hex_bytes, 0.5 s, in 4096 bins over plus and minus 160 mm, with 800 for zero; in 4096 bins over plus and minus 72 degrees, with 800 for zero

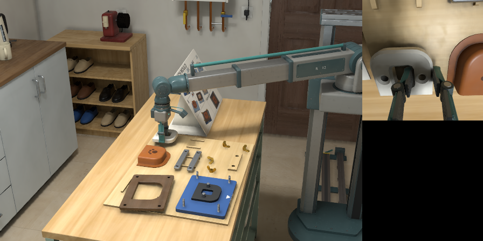R -93 952 1820, 0 100 0, -28 0 -96, 33. Base. Camera 996, -1 43 90, 100 2 0

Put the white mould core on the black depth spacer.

B0CC256CD800800800FFF800800800
